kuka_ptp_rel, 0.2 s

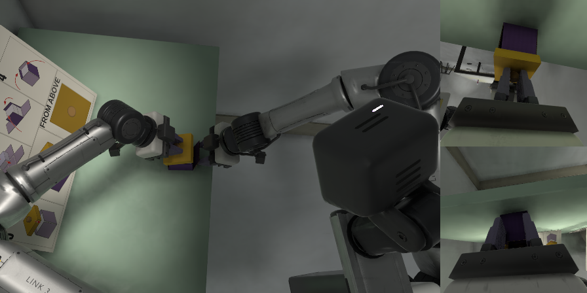R joints 107 4 -130 105 -94 20 -158, 441 103 825, 7 50 -86, -99 15 1, 35. L joints 87 58 -99 114 113 -55 -54, 453 184 881, -8 -59 -80, 99 -15 1, 16. Torso joints 235. Base. Camera 143 210 1740, 32 -15 -94, -16 -98 10

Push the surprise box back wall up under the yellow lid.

R: PTP_REL {A1 -0.38, A2 -0.83, A3 0.99, A4 -1.09, A5 1.18, A6 0.88, A7 -0.78}
L: PTP_REL {A1 0.06, A2 0.01, A3 0.03, A4 0.06, A5 0.03, A6 -0.04, A7 0.08}
L: GRIP(12.5)
